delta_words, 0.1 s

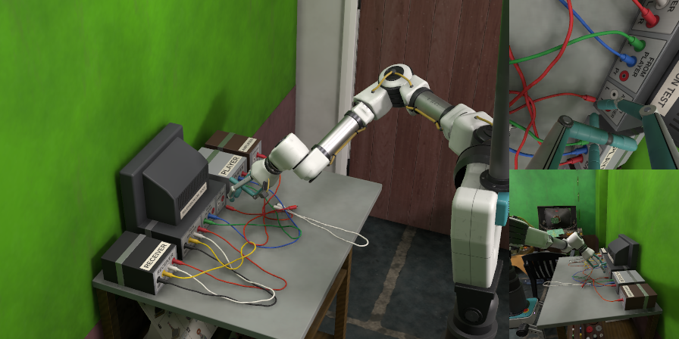R -67 1399 1909, -52 79 32, -67 -61 42, 40, tips 0 53 154, 11 6 200, -11 6 200. Base. Camera 1454, -1 56 83, 100 1 0

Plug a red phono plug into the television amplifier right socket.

R down 3 away 1i500500500m500500500 B500500500
